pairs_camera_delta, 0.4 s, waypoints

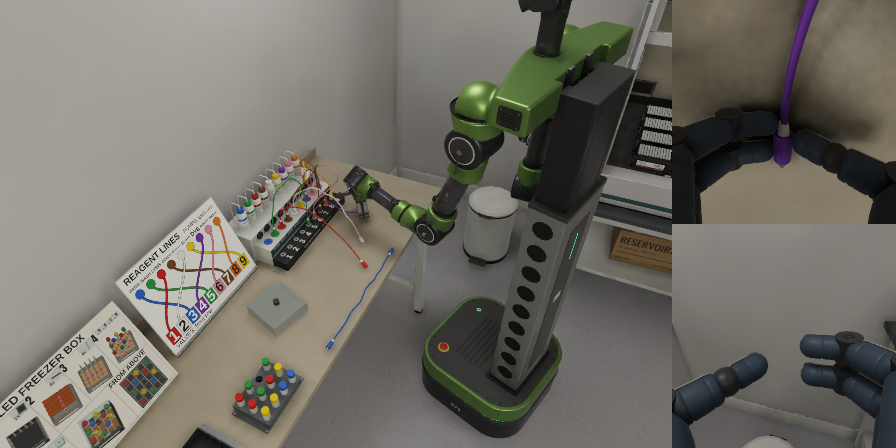R 825 -446 2198, 22 -61 76, 97 3 -26, 22, tips 0 -20 130, 12 19 131, -12 19 131. L 109 -45 2024, 19 73 66, -9 -66 75, 11, tips 0 14 128, 12 -13 130, -12 -14 131. Base. Camera 2121, -7 -74 -67

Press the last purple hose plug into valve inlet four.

R: position x=+0 y=+0 z=+0 grip=+1 thumb thumb_x=+0 thumb_y=+0 thumb_z=+0 index index_x=+0 index_y=+0 index_z=+0 middle middle_x=+0 middle_y=+0 middle_z=+0 | L: position x=+1 y=+6 z=+2 rotation rx=-0.5 ry=+0.2 rz=-0.2 grip=-10 thumb thumb_x=+0 thumb_y=-8 thumb_z=-4 index index_x=+0 index_y=+8 index_z=-2 middle middle_x=+0 middle_y=+9 middle_z=-4 | base forward=+0 left=+0 turn_left=+0.0
